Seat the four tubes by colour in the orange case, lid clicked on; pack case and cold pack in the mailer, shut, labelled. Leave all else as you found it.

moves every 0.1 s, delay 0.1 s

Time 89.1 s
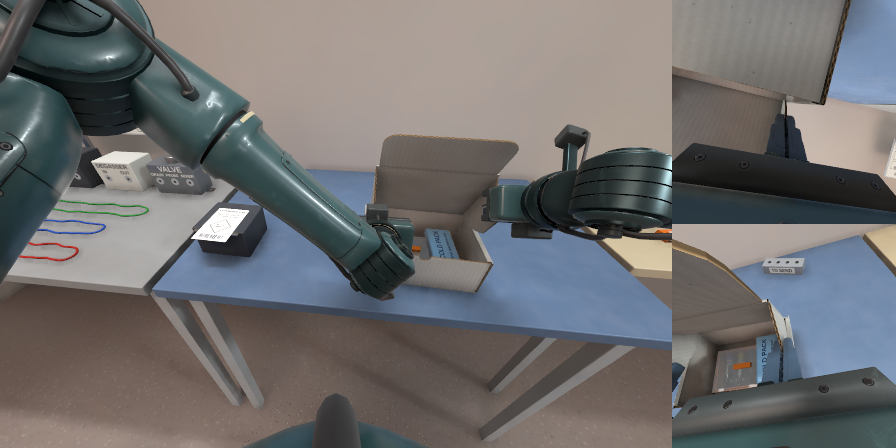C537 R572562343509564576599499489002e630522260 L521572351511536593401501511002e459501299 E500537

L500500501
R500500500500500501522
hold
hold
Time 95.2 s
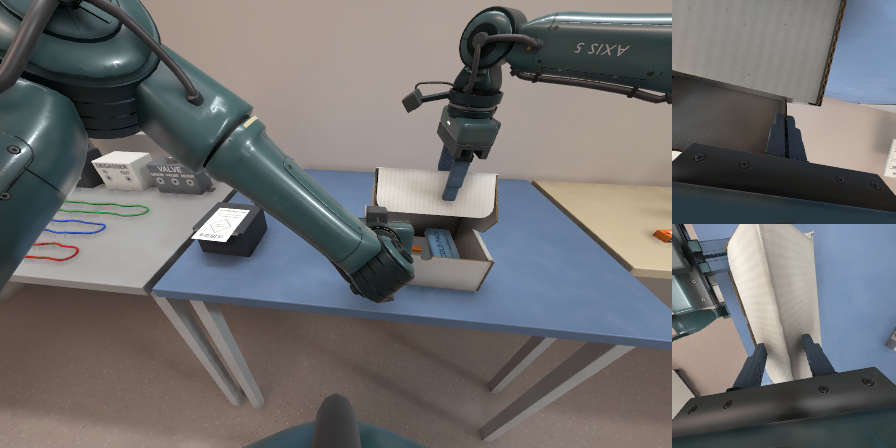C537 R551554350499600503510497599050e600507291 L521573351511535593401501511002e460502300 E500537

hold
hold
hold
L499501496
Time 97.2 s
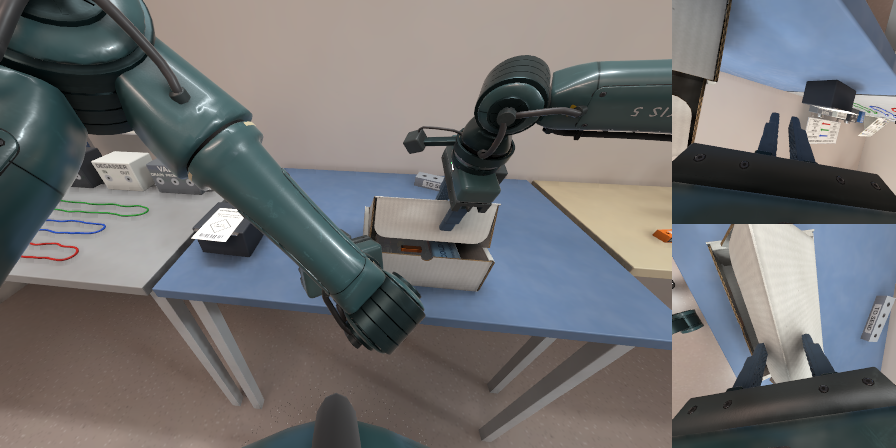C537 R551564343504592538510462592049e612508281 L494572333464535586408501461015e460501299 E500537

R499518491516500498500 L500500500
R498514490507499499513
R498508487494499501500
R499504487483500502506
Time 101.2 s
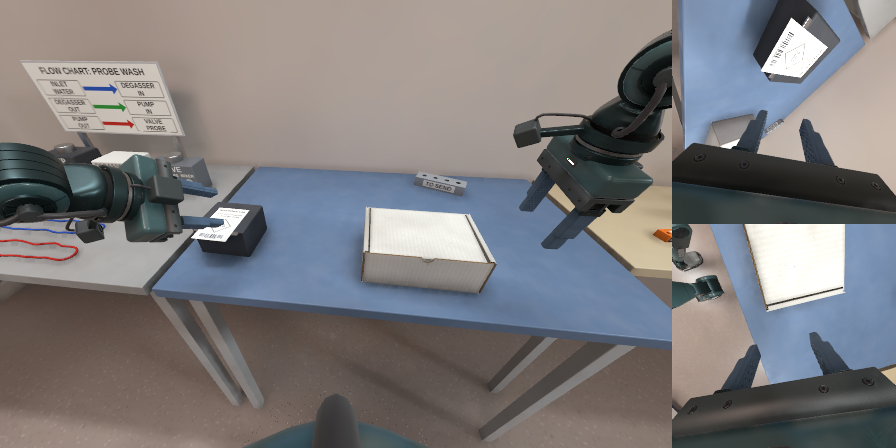C537 R582559328502599517510483598069e628518262 L447561342545557569475433570046e370529253 E500537

L464523489518515510500
L466524491518513511500
L472523494516511511500e501517470
L482519500512508508500e501504486
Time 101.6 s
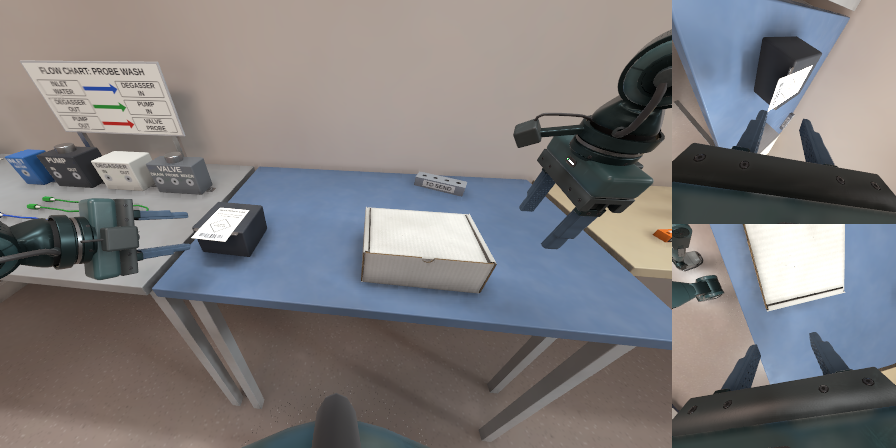C537 R582559328502599517510483598069e628518262 L430573338552544573501414551046e367547230 E500537

L492513504507505505500e500496500
L498507504503502503500
hold
hold
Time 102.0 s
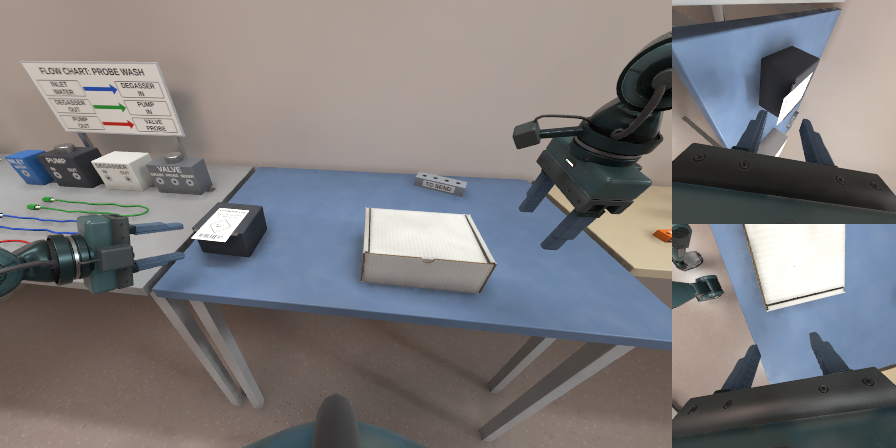C537 R582559328502599517510483598069e628518262 L428576339553542574507411545046e367547230 E500537

hold
L503499506
L506499512
L508502517
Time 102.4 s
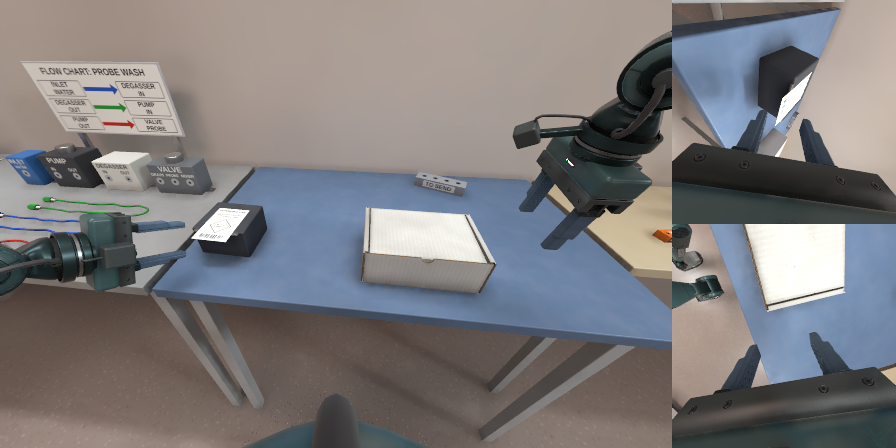C537 R582559328502599517510483598069e628518262 L429576340553542574507411545046e367546231 E500537

L509505518
L509506515
L507505511
L504503506
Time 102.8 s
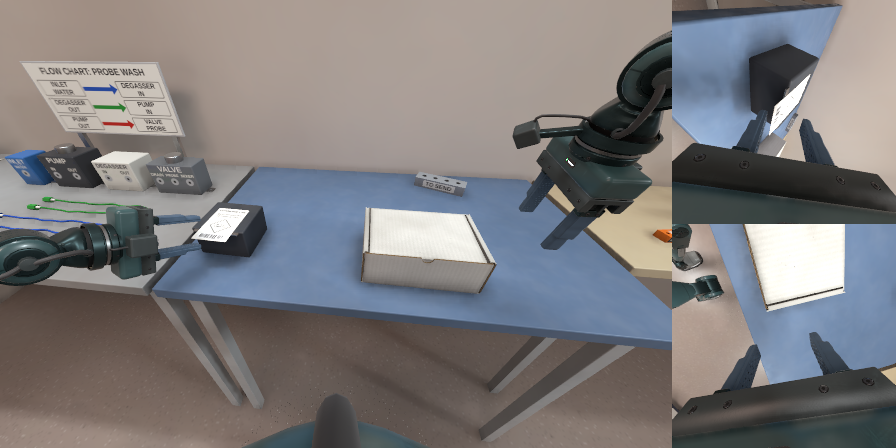C537 R582559328502599517510483598069e628518262 L433578347553542574507411545046e367542240 E500537

hold
hold
hold
L500500500500500500460
L500500500500500500460
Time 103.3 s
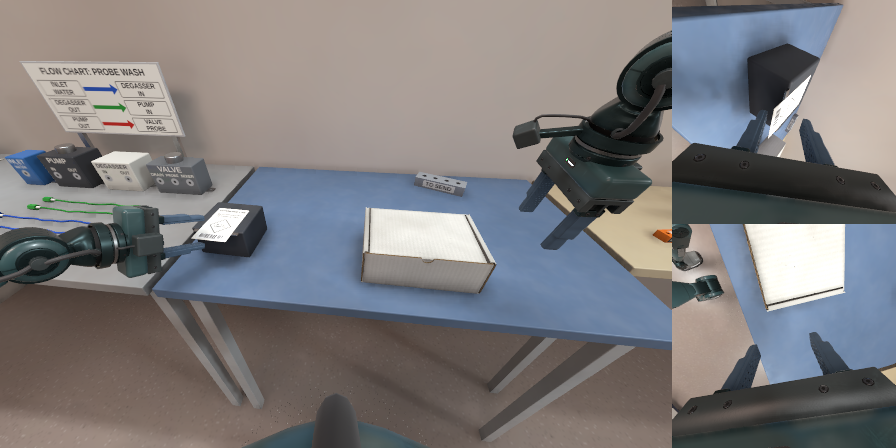C537 R582559328502599517510483598069e628518262 L434578348553542574507411545046e367541243 E500537

L500500500500500500460
L500500500500500500464
hold
hold
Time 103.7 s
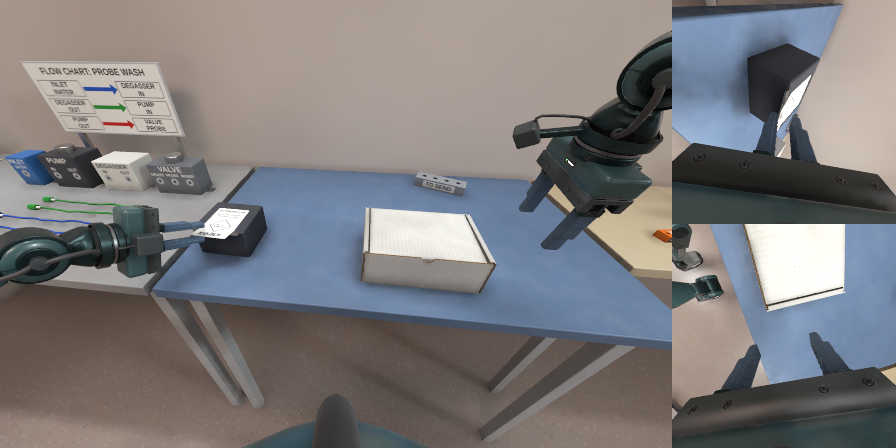C537 R582559328502599517510483598069e628518262 L434578348553542574507411545009e367541243 E500537

hold
hold
L500496500
L500487499
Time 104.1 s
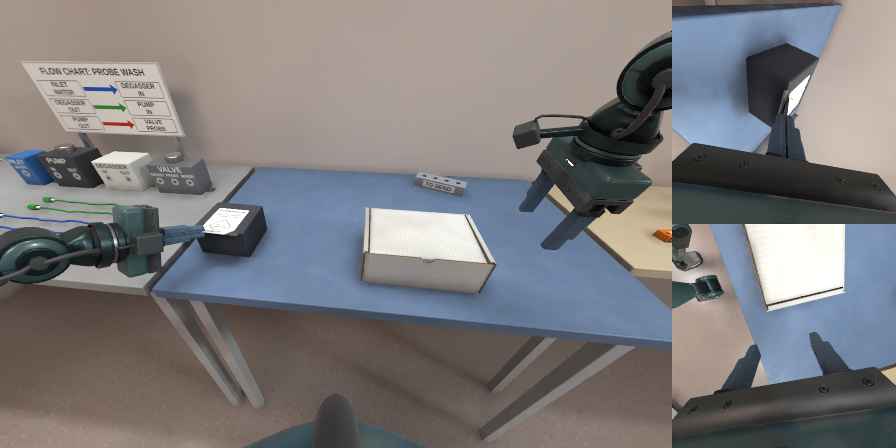C537 R582559328502599517510483598069e628518262 L434578348553542574507411545000e367541243 E500537

L501471499
L502457499
L512451498
L529454495
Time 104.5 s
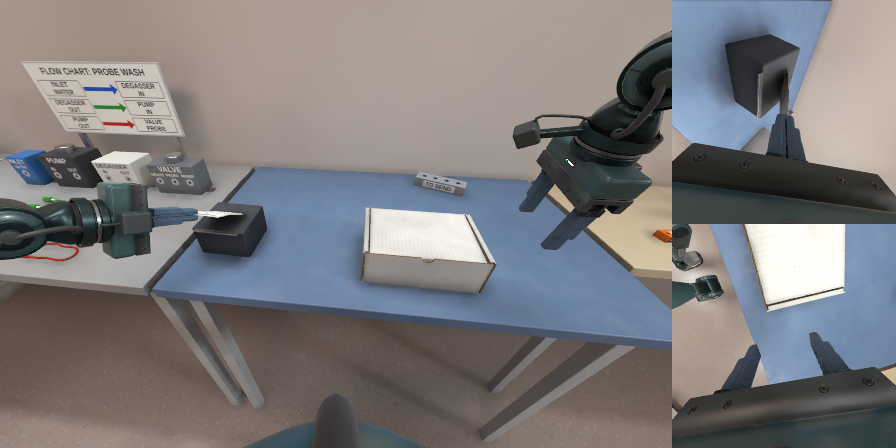C537 R582559328502599517510483598069e628518262 L436562347553542574507411545000e367540242 E500537

L543461493501499501500
L550466492
L553470492
L554472491500499499500
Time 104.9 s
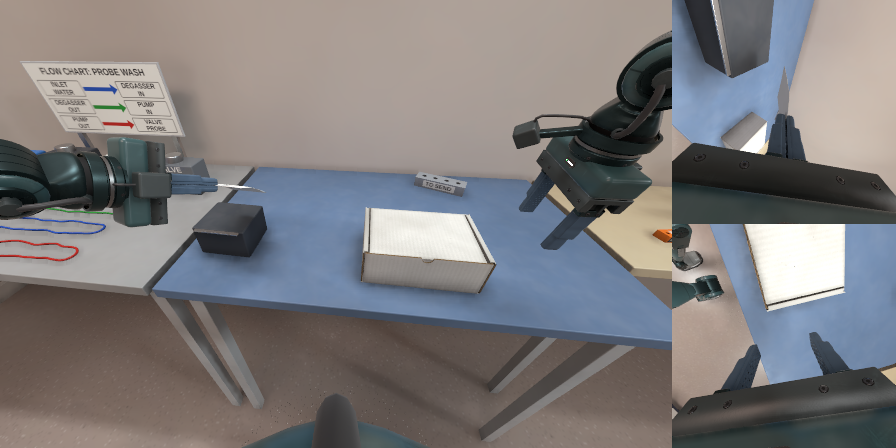C537 R582559328502599517510483598069e628518262 L456547344552542574508411545000e370531254 E500537

L555474491500498499500
L556475491e526464541
L556477491500498499500e533461540
L557478491501497499500e540461540
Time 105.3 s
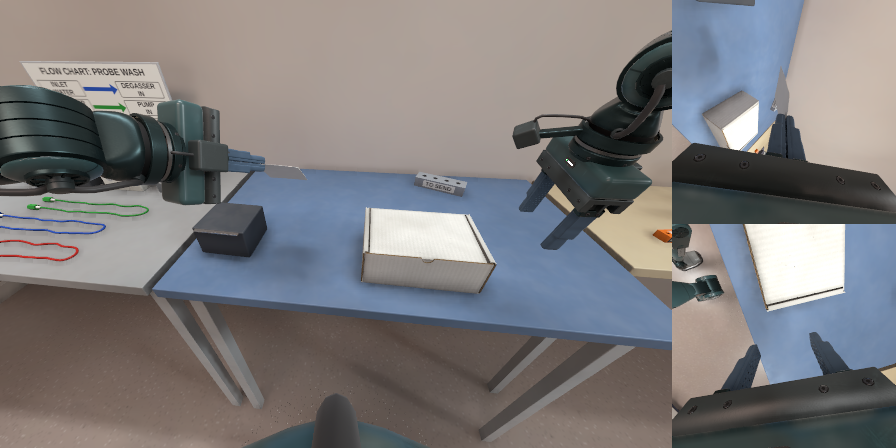C537 R582559328502599517510483598069e628518262 L476538341551542575507411545000e377521267 E500537

L556481491502495499500e547465540
L557484491502493499500e557464538
L557490491503488500500e570463536
L555498492505483500500e585465533
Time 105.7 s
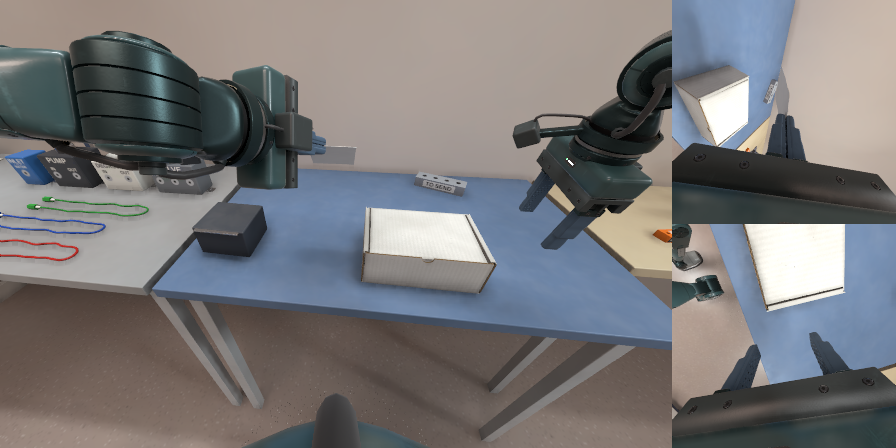C537 R582559328502599517510483598069e628518262 L503530337542540582502410543000e405501287 E500537

L552511494507480500500e594474528
L547524496509481501500e596488521
L545535500509491502500e581505517
L545540505508505501500e553518516
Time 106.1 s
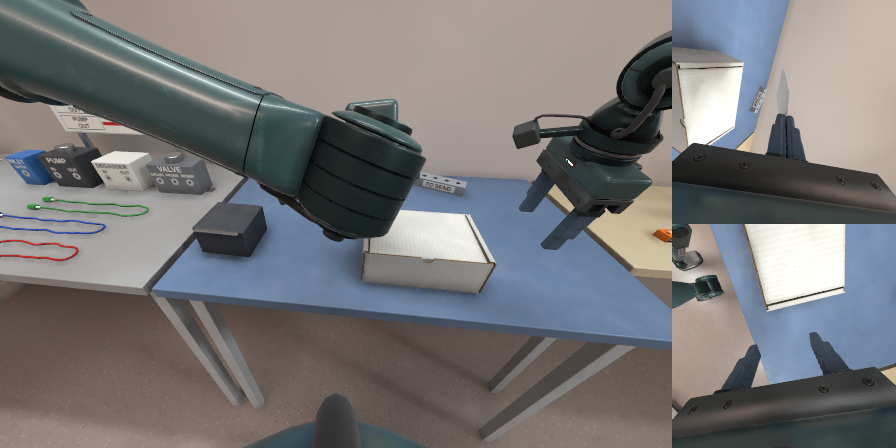C537 R582559328502599517510483598069e628518262 L521536335521531593494406533000e434494295 E500537

L542542509506516500500e527524516
L539542509504523500500
L530535507503522501500
L520528505502516501500
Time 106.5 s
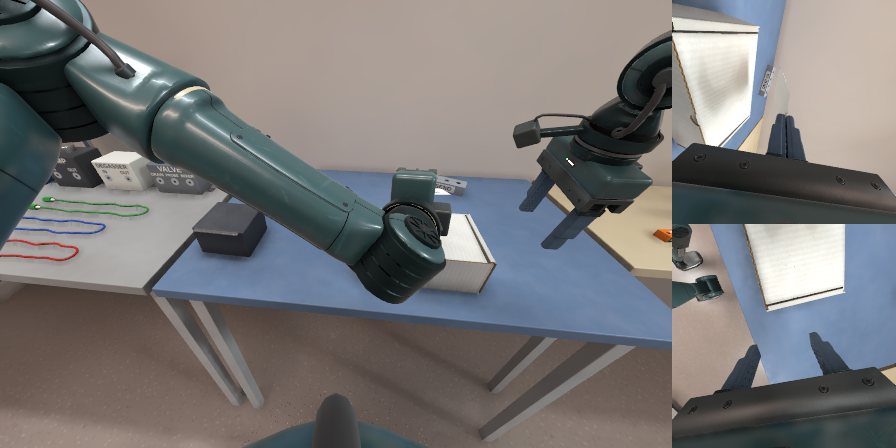C537 R582559328502599517510483598069e628518262 L538553338542524588500403526000e449503302 E500537

L510518502501509501500
L504508500500504500500
L500502500
hold
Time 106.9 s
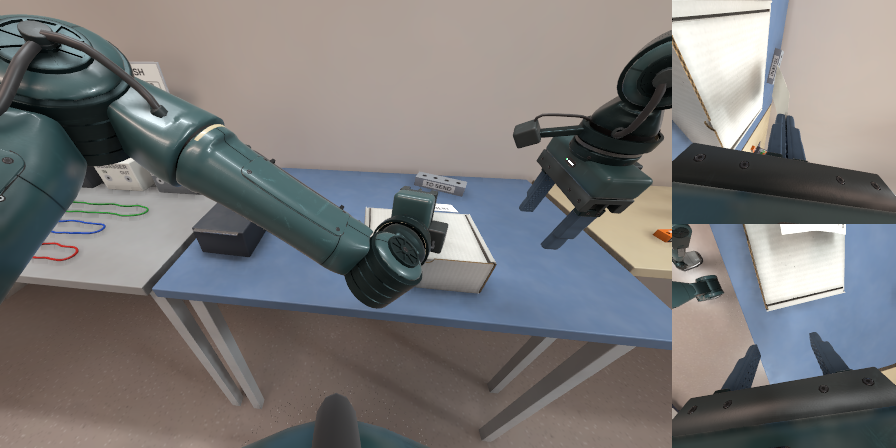C537 R582559328502599517510483598069e628518262 L542559339551523583504403524000e449509305 E500537

hold
L499506499499501500500
L499514497
L498524494496502501500
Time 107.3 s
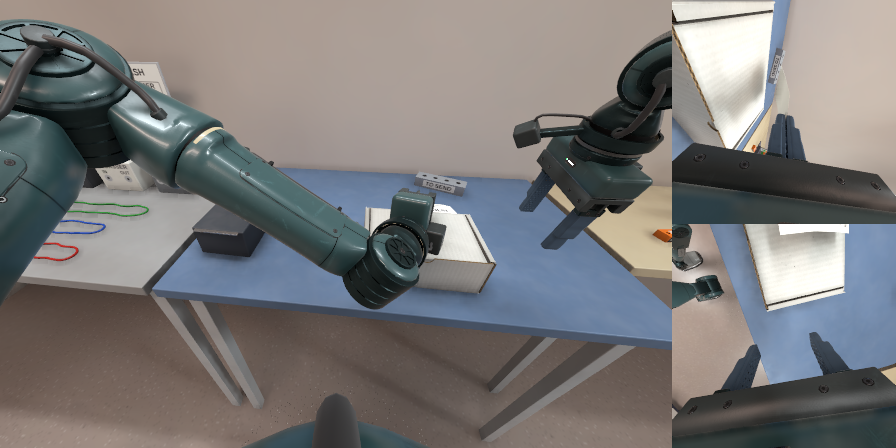C537 R582559328502599517510483598069e628518262 L542561338552523582504403525000e449510305 E500537

L498529493493503501500e500507503
L498526495490503501500e498502501
L499519496487502502500
L499512498488500502500
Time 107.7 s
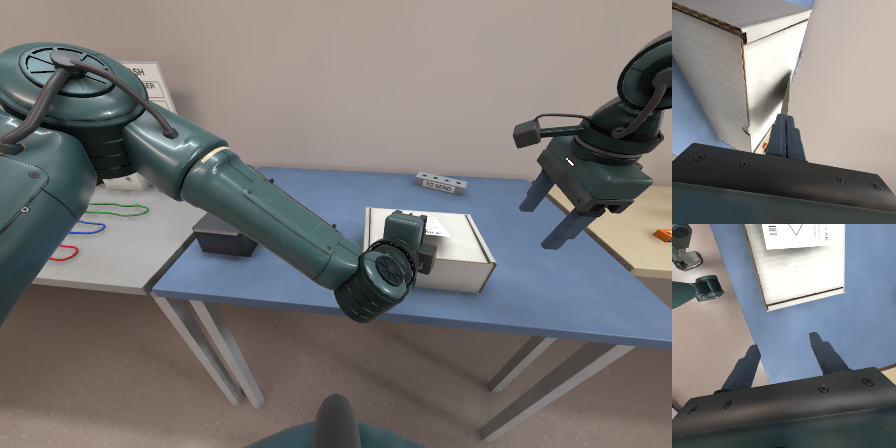C537 R582559328502599517510483598069e628518262 L541572336554533577506407535000e449513307 E500537

L500506499492500501500
L500502500496500500500
hold
hold
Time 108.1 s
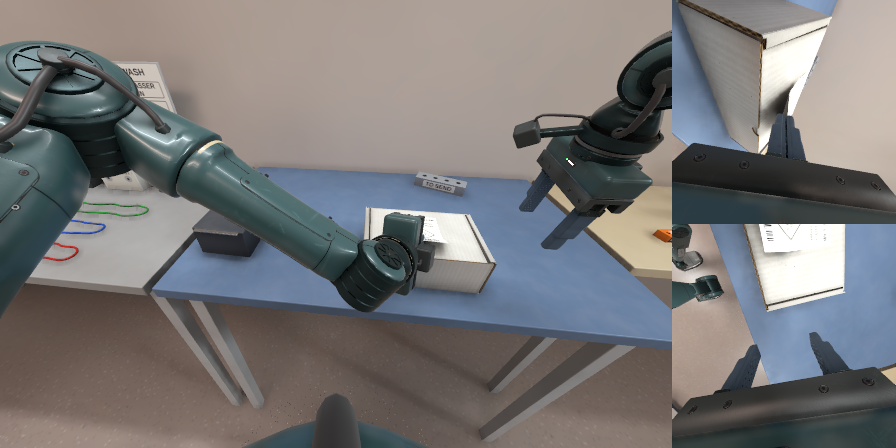C537 R582559328502599517510483598069e628518262 L541574335554542573508411545000e447513306 E500537

L500498500500500500512
L499496499
L495494493
L490492486
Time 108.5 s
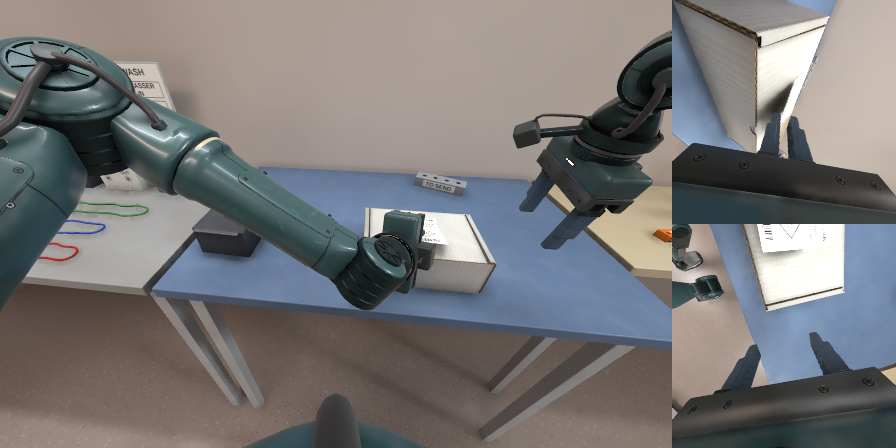C537 R582559328502599517510483598069e628518262 L540573334554542573508411545012e446511306 E500537

L487489481
L486487481500500500510e490485493
L490485486
L496483495500500500511
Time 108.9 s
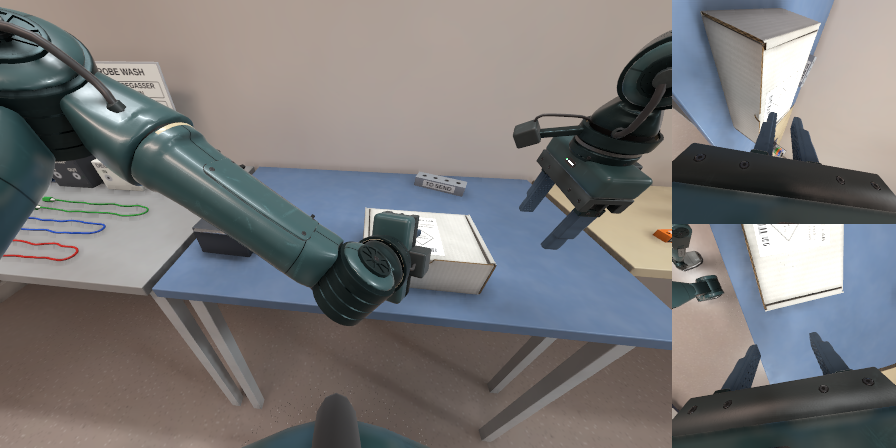C537 R582559328502599517510483598069e628518262 L535568328554542573508411545022e443508304 E500537

L509486509499500501500
L521491522498500501514
L526495534498500500500e515502501
L525497542498500500518e516504502
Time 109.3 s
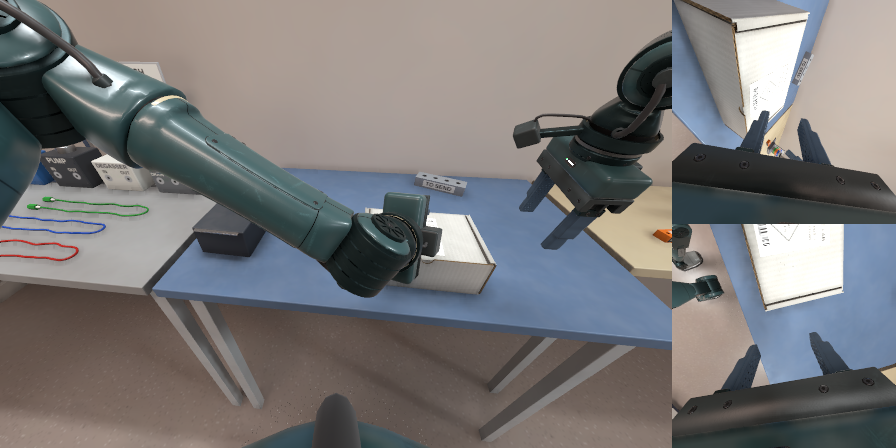C537 R582559328502599517510483598069e628518262 L541563335553544572508412547045e445505303 E500537

L518500548e512508504
L511503549499500500512e508512506
L506508542e506514506
L504513532
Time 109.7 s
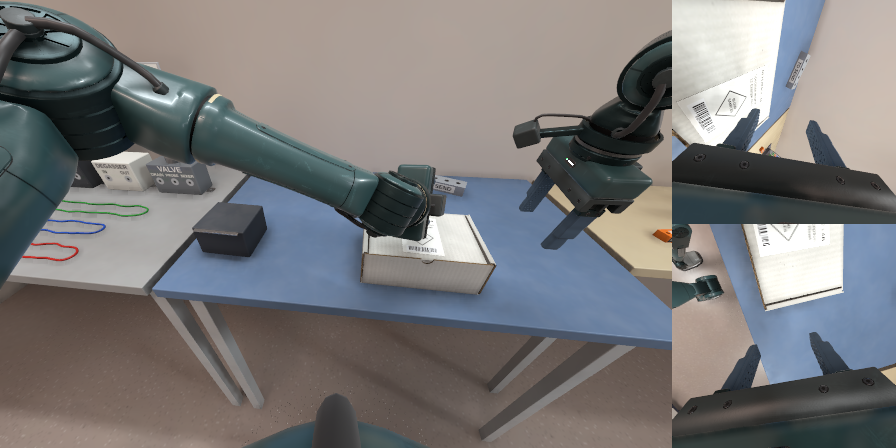C537 R582559328502599517510483598069e628518262 L547564353553545572508413548066e449507304 E500537

L503515518
L500514507
L500508500
hold
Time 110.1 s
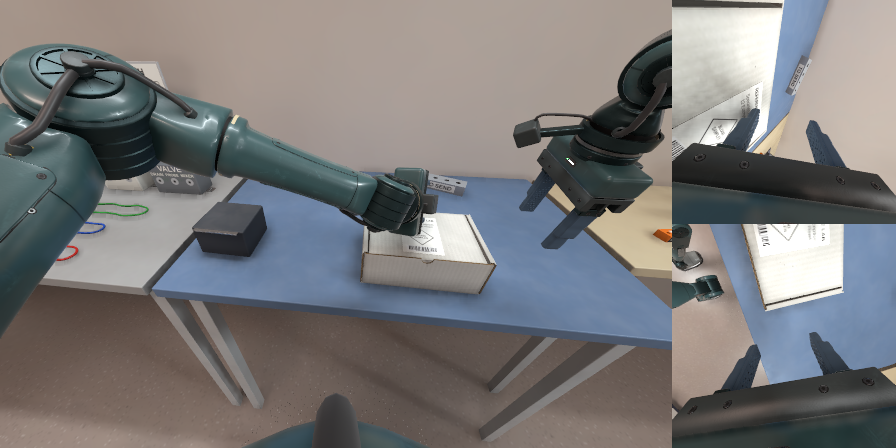C537 R582559328502599517510483598069e628518262 L548569359553545572508413548066e451513306 E500537

hold
hold
L500503500
L500506500
hold
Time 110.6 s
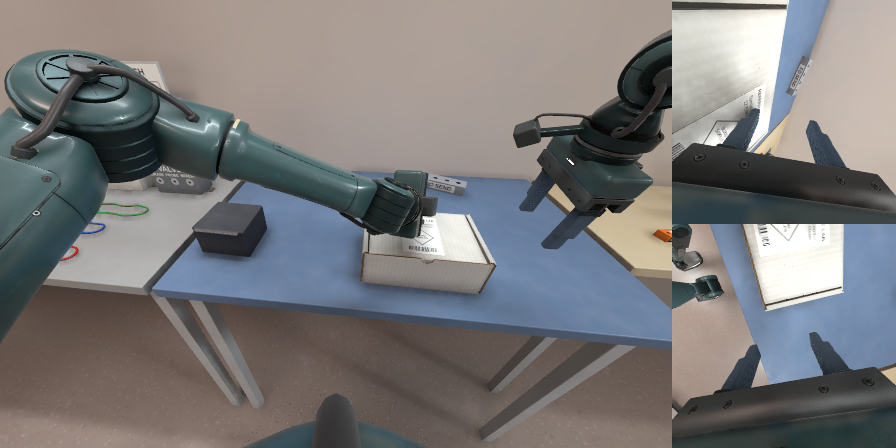C537 R582559328502599517510483598069e628518262 L548570359553544572508413548065e451514307 E500537

L499503500
L500494500
L499485497
L497483483e496482493
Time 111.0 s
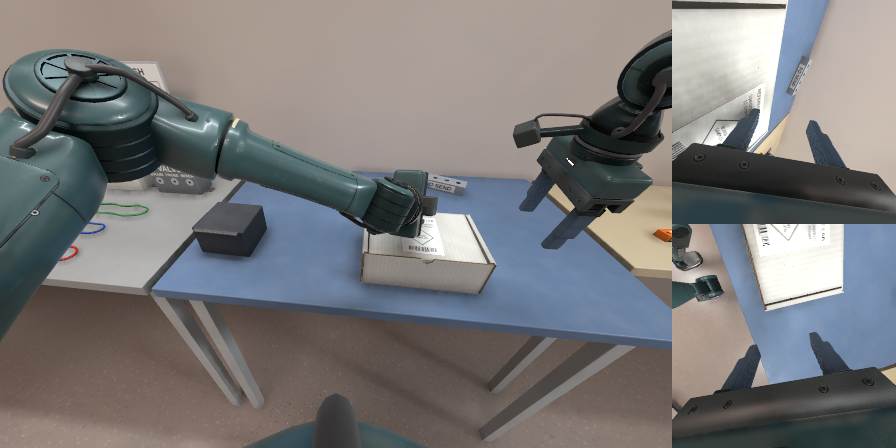C537 R582559328502599517510483598069e628518262 L548567359553545572508413548066e450512306 E500537

L495490470
L497501476
L499509490
L500516498
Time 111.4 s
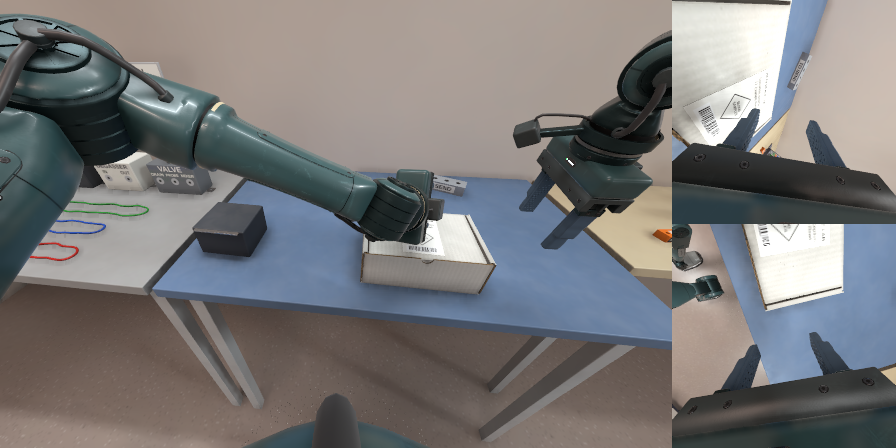C537 R582559328502599517510483598069e628518262 L547566350553544572508413548066e449509305 E500537

L500518500
L500511500
L500502500
L500493500
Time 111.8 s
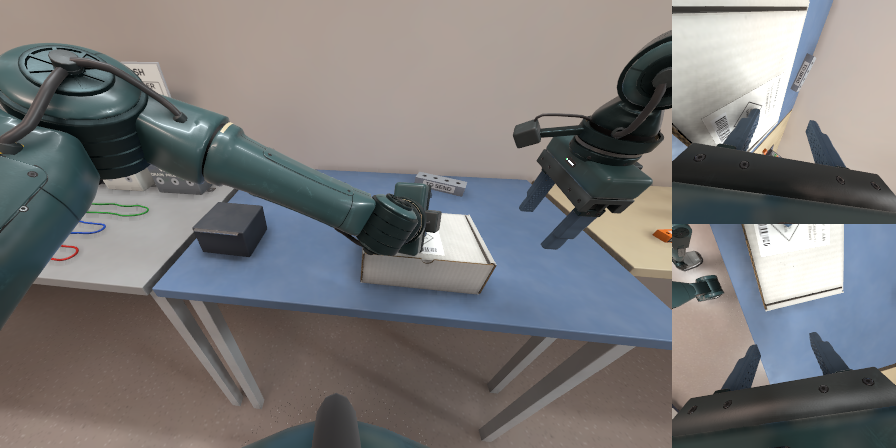C537 R582559328502599517510483598069e628518262 L547570350554544572508412548065e449513307 E500537

L500484497e498485494
L498482483e497482492
L496490470e497486494
L496502476
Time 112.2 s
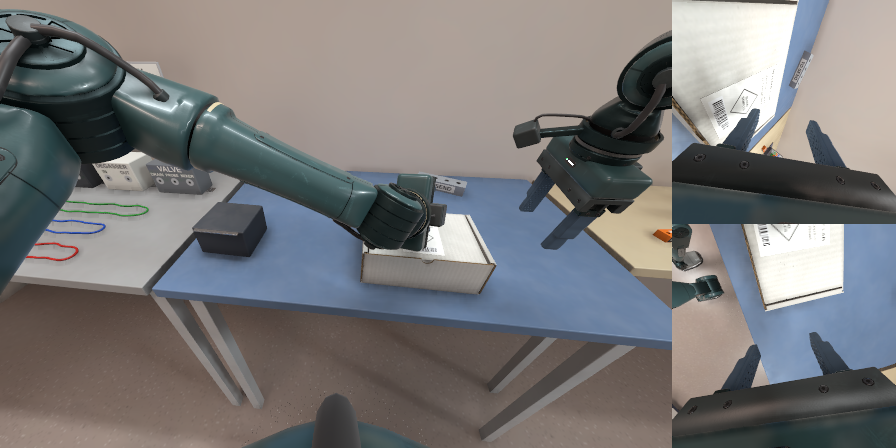C537 R582559328502599517510483598069e628518262 L546565343553545572508413548066e448507304 E500537

L498509490
L500516498
L500517500
L500512500
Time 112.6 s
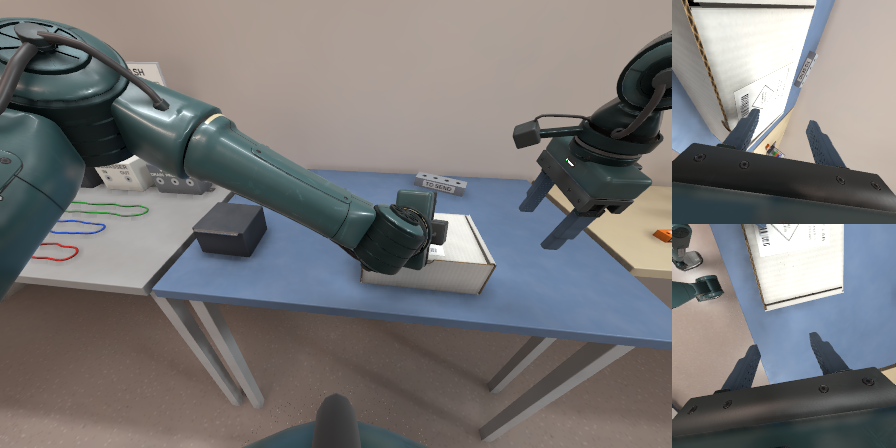C537 R582559328502599517510483598069e628518262 L545569341553545572508413548066e448509305 E500537

hold
hold
L500494500
L499484500e497486494
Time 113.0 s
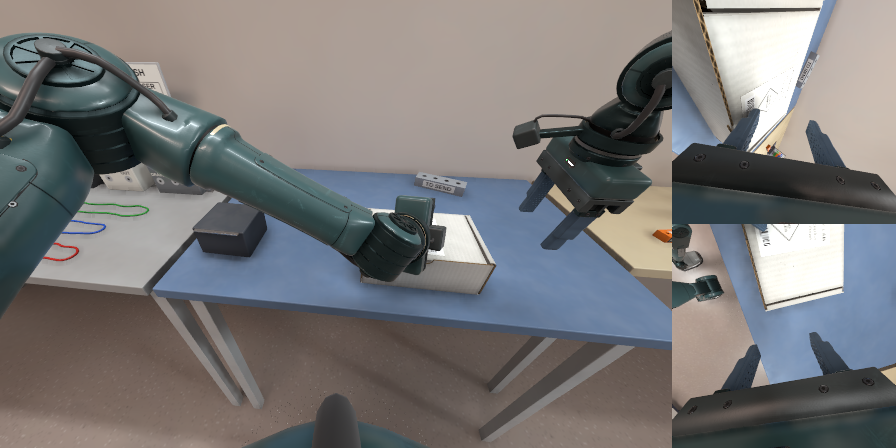C537 R582559328502599517510483598069e628518262 L545571341553544572508413548065e449511306 E500537

L496469496e491476489
L490462489e485471485
L478467477e475473484
L468475467e468476484
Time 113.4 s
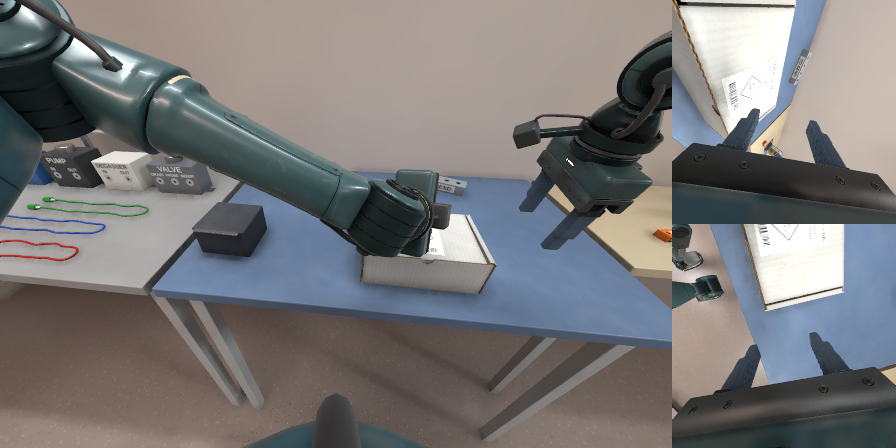C537 R582559328502599517510483598069e628518262 L541557336553545572508413548066e442500300 E500537

L464481464e467480483
L468484468e470483483
L476489476e477488486
L484492484500500500500e485492490
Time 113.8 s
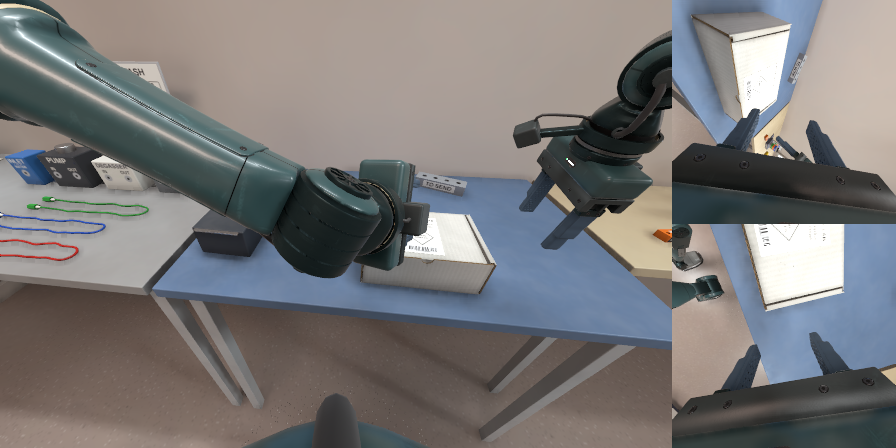C537 R582559328502599517510483598069e628518262 L528550324553545572508413548066e432494295 E500537

L492497492
hold
hold
hold
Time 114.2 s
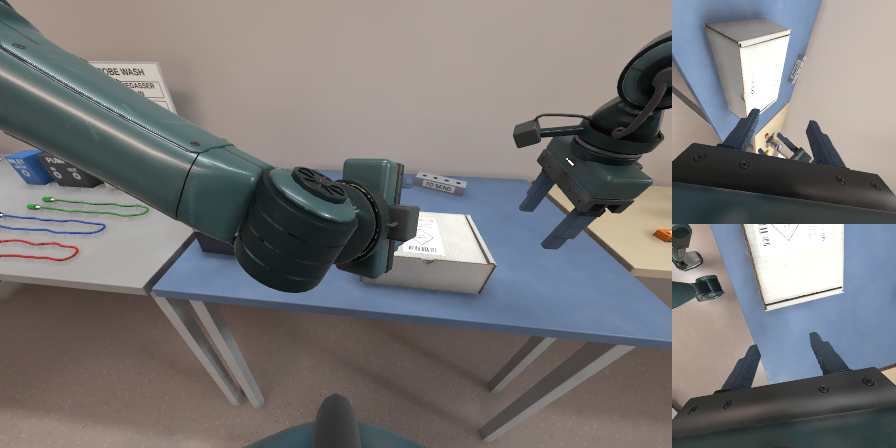C537 R582559328502599517510483598069e628518262 L525549321553545572508413548066e428492292 E500537

hold
hold
hold
hold
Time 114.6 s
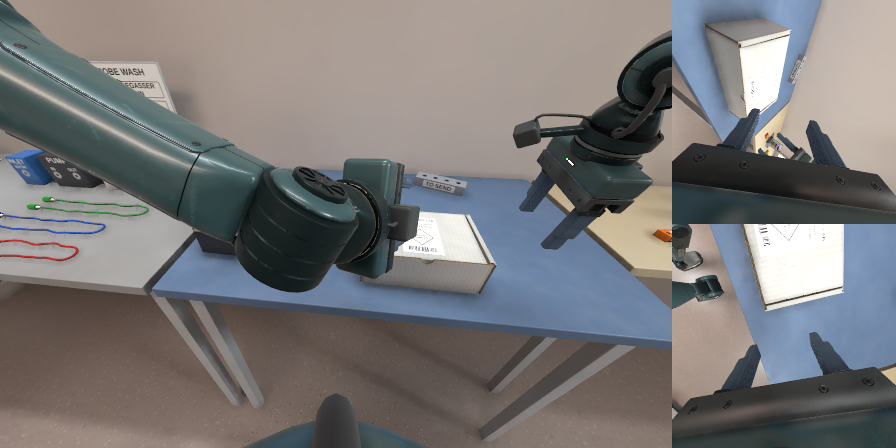C537 R582559328502599517510483598069e628518262 L525549321553545572508413548066e428492292 E500537

hold
hold
hold
hold
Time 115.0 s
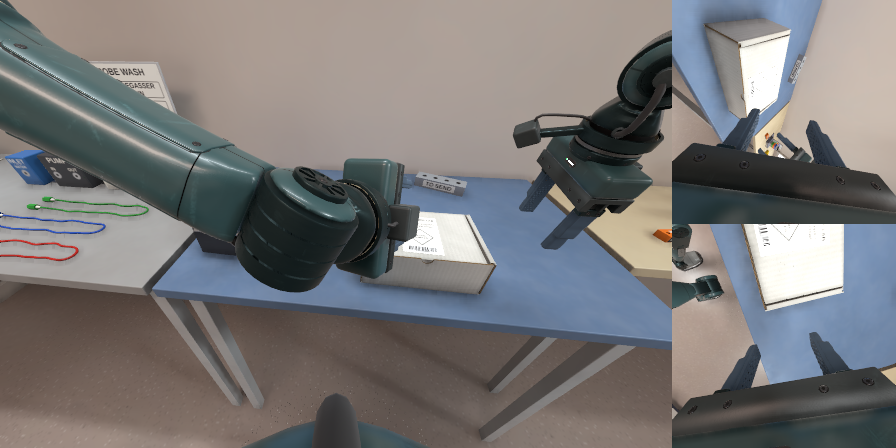C537 R582559328502599517510483598069e628518262 L525549321553545572508413548066e428492292 E500537

done
